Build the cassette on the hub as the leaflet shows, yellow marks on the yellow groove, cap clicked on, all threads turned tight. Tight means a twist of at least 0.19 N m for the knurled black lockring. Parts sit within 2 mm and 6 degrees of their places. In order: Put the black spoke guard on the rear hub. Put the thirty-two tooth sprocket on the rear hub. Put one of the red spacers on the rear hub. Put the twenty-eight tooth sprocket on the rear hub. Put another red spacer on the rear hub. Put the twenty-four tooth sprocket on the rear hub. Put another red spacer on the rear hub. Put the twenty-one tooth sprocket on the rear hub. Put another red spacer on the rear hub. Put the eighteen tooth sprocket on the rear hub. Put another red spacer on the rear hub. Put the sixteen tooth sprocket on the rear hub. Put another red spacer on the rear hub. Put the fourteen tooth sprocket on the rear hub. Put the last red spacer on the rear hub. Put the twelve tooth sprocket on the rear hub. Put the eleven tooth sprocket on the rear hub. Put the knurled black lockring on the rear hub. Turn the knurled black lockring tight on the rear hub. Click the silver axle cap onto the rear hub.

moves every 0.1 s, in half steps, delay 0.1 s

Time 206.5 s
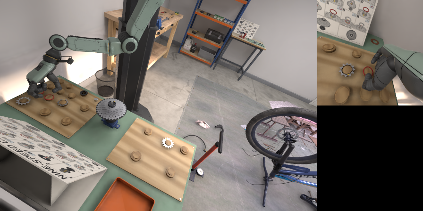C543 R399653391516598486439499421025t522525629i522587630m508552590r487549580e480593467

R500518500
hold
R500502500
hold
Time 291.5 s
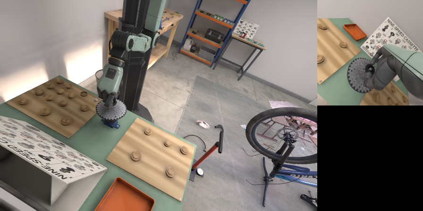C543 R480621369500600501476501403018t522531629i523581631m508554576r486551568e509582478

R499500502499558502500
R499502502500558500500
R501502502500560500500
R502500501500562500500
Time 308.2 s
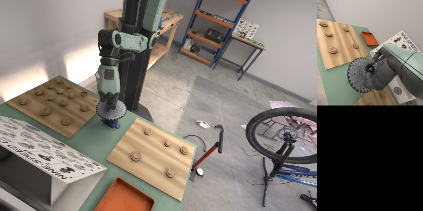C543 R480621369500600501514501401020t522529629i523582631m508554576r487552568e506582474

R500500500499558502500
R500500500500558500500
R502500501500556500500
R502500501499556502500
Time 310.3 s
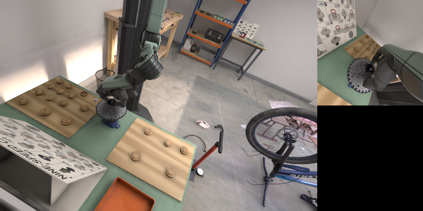C543 R480621369500600501404500529020t522529629i523583631m508554576r487552568e511576448

Rt500498500i500502500
Rt500497500
Ri500503500
hold
R498500499500494500500m500499503r500499503
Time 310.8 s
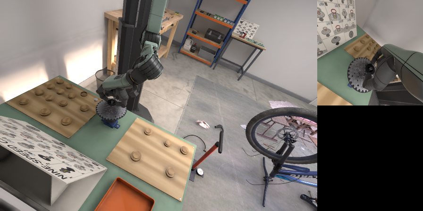C543 R481621369500600501404500529024t522527629i523585631m508554576r487552568e511576449

R500500500500480500500m500498508r500498506
R500502500500458500500m500498509r500499506
R499502502500434500500m500499508r500499506
R499500502498420499500m500500506r500499506
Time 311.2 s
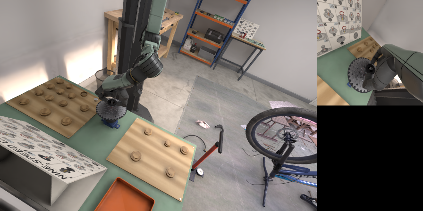C543 R480622368500600501401500513024t522526629i523586631m508552583r487550573e511578453

R499498502498420499500r500498505
R499498502498426499500
R500500500498428499500
R500500500498434499500
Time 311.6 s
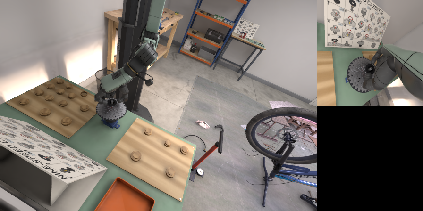C543 R480622369500600502411501455024t522526629i523586631m508552589r487549579e510582469

R500500500498438499500
R500500500498440499500
R500500500498442499500
R500500500498442499500
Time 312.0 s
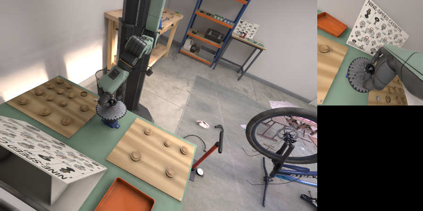C543 R480622369500600502443501418024t522526629i523586631m508552589r487548579e510582478

R500500500498442499500
R498500499499442498500
R498500499499442498500
R500500500500440500500
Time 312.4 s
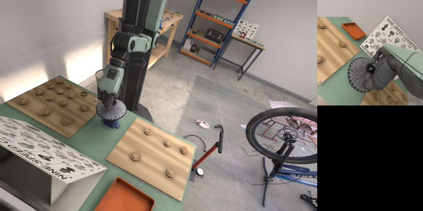C543 R480622369500600500490500401024t522526629i523586631m508552589r487548579e508582477

R500500500500438500500
R498500499501436498500
R498500499502432499500
R500500500502426499500
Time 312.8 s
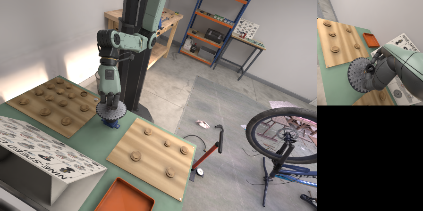C543 R480622369499600500532500405024t522526629i523586631m508552589r487548579e505582471

R500500500502420499500
R500500500502416499500
R500498500502414499500
R500498500502412499500
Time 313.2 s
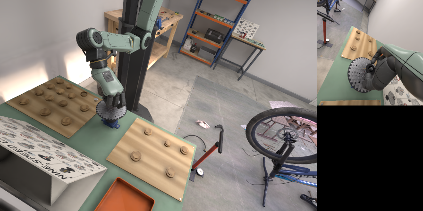C543 R480622369499600500585500447024t522526629i523586631m508552589r487548579e493576452

R501498498502418499500
R501498498502452499500
R500498500502484501500
R501500502502498501500
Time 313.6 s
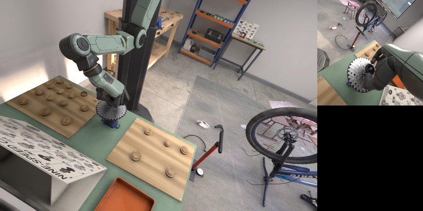C543 R480622368500600500600500491024t522526629i523586631m508552589r487548579e489571442

hold
Rt500503500i500498500
Rt500505500i500495500
Ri500495500
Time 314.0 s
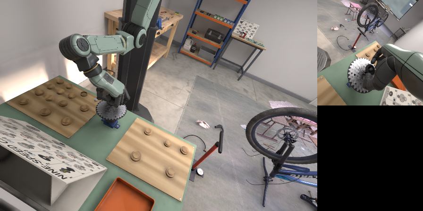C543 R481622369500600500600500492023t522527629i523586631m508552589r487548579e489571442

Ri500495500
Rt500498499i500499499
Rt500501498i500497498
Rt500504498i501494497m500500497r500500497
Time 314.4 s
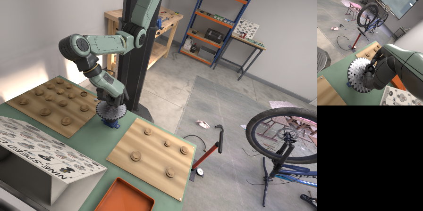C543 R480622369500600500600500491019t522529629i523582631m508552589r487548579e489571442

Rt501506499i501493498m500500496r500500496
R499500502500504500500t501503499i501496499
R499500502500516500500t500503499i501495498m500500496r500500497
R499500502500534500500t500504498i501494497m500500496r500500497
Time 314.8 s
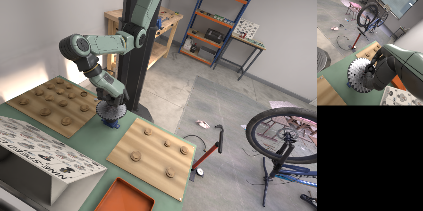C543 R481622369500600500600500490019t522529629i523582631m508552585r487549576e489571442

R499500502500562500500t500505498i501493497m500500496r500500497
R499500502500584500500i501492497m500500496r500501497
R499500502500590500500m500500496r500501497
R501500502499588502500t501505498r500501497
